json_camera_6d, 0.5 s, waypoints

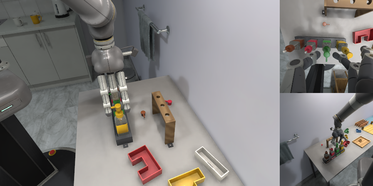R -95 -9 656, 7 77 63, 22 60 -77, 38, tips 0 -31 176, 30 110 168, 0 30 178, -30 112 168. Base. Camera 578, -7 -77 -63
{"arm": {"position": [-0.095, -0.009, 0.656], "rotation": [0.973, -0.193, 0.130, 0.222, 0.604, -0.765], "gripper": 0.038, "thumb": [0.000, -0.031, 0.176], "index": [0.030, 0.110, 0.168], "middle": [0.000, 0.030, 0.178], "ring": [-0.030, 0.112, 0.168]}, "base": [0.000, 0.000, 0.000]}

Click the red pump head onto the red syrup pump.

{"arm": {"position": [-0.108, -0.158, 0.535], "rotation": [0.967, -0.203, 0.151, 0.245, 0.601, -0.761], "gripper": 0.041, "thumb": [0.000, -0.033, 0.176], "index": [0.030, 0.125, 0.157], "middle": [0.000, 0.031, 0.178], "ring": [-0.030, 0.124, 0.157]}, "base": [0.000, 0.000, 0.000]}
